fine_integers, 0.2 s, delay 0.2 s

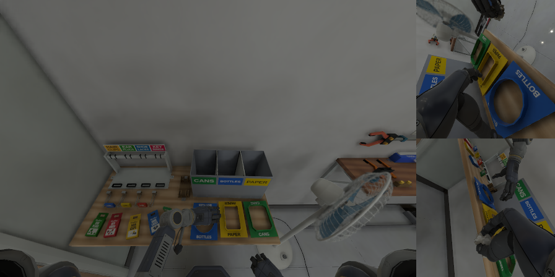R 189 -210 842, 44 0 -90, 55 79 27, 14, tips 16 27 125, 21 55 126, 4 57 126, -13 51 123, -28 51 109. L 369 20 883, 44 -2 -90, 3 100 0, 96, tips 15 26 115, 21 -119 116, 4 -120 117, -12 -120 113, -28 -117 92. Base. Head 0 42. Camera 114 0 1649, 74 0 -67, 0 -100 0
18910,-20987,84245,8846,25549,2087,1383,1568,2718,12498,2122,5530,12563,427,5671,12556,-1310,5087,12256,-2801,5135,10947,36931,2030,88290,454,26855,-138,9600,1516,2578,11531,2111,-11932,11577,403,-11994,11653,-1217,-12031,11339,-2840,-11709,9233,0,0,0,0,7344

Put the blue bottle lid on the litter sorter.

18891,-20982,84252,8848,25555,2080,1,1520,3166,12433,2107,5321,12496,438,5589,12563,-1280,4945,12197,-2794,5132,10948,37195,2010,86981,402,26857,-120,9600,1523,2635,11512,2109,-11929,11580,397,-11998,11646,-1224,-12081,11263,-2829,-11713,9250,9,-4,-1,-20,7322
